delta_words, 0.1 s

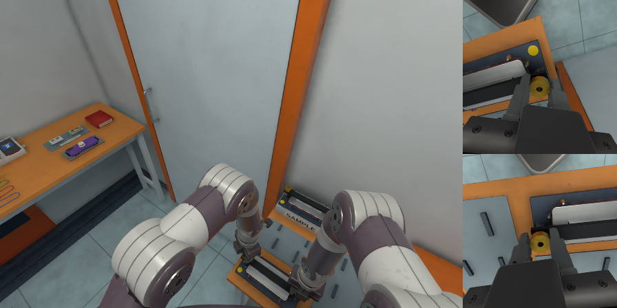R 217 829 218, -1 100 -2, -85 0 53, 29. L 53 829 340, 0 100 0, -43 0 90, 29. Base. Camera 901, 0 69 72, 100 0 0

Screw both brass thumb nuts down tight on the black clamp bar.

R down 1 cw 26 close 6 L right 0 cw 26 close 6 B500500500
